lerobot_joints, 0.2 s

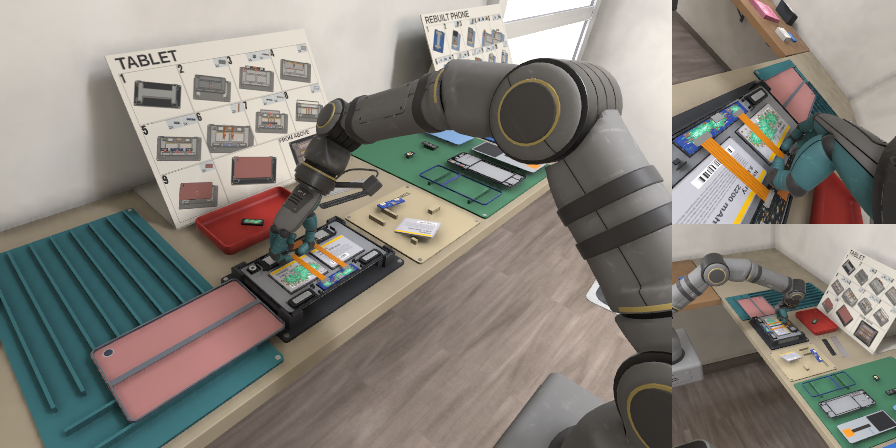R joints 17 46 13 73 30 71 -110, 541 27 872, 0 1 -100, 0 100 1, 6, tips 15 26 91, 15 52 92, 6 37 63. Torso joints 492. Base. Camera 127 355 1303, 58 -58 -57, -69 -72 4
{"j1.pos": 17.3, "j2.pos": 45.7, "j3.pos": 12.6, "j4.pos": 72.6, "j5.pos": 29.7, "j6.pos": 70.7, "j7.pos": -110.3, "grip.pos": 7, "thumb_x.pos": 14.9, "thumb_y.pos": 26.0, "thumb_z.pos": 90.5, "index_x.pos": 15.1, "index_y.pos": 52.3, "index_z.pos": 91.7, "middle_x.pos": 5.5, "middle_y.pos": 36.6, "middle_z.pos": 62.8, "t1.pos": 492.1, "forward.pos": 0.0, "left.pos": 0.0, "turn_left.pos": 0.0}

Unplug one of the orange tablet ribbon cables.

{"j1.pos": 17.3, "j2.pos": 45.7, "j3.pos": 12.6, "j4.pos": 72.6, "j5.pos": 29.8, "j6.pos": 70.7, "j7.pos": -110.3, "grip.pos": 6, "thumb_x.pos": 14.9, "thumb_y.pos": 28.4, "thumb_z.pos": 90.6, "index_x.pos": 15.1, "index_y.pos": 49.8, "index_z.pos": 91.7, "middle_x.pos": 5.5, "middle_y.pos": 36.6, "middle_z.pos": 62.9, "t1.pos": 492.1, "forward.pos": 0.0, "left.pos": -0.1, "turn_left.pos": 0.0}
